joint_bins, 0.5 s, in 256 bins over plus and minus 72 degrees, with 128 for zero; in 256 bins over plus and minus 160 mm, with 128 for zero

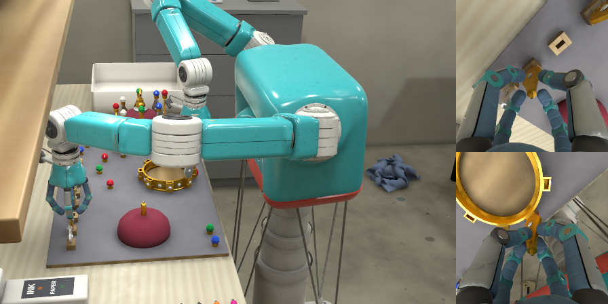R joints 124 38 -99 132 -72 58 110, 265 -63 104, -2 0 -100, -100 2 2, 4, tips 0 -9 123, 17 0 123, 0 9 124, -17 0 123. L joints 97 39 -88 67 -77 81 -45, 582 165 74, 0 0 -100, -1 -100 0, 26, tips 0 19 123, 20 0 124, 0 -20 123, -18 0 124. Torso joints 318. Base. Camera 485 1355 819, -19 -87 -45, -98 19 5

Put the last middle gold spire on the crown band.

129 129 129 128 130 129 127 77 128 116 129 135 128 128 128 141 128 121 128 128 127 128 128 128 128 127 128 41 128 128 128 121 128 128 128 128 128 135 128 128 128 128 128 128
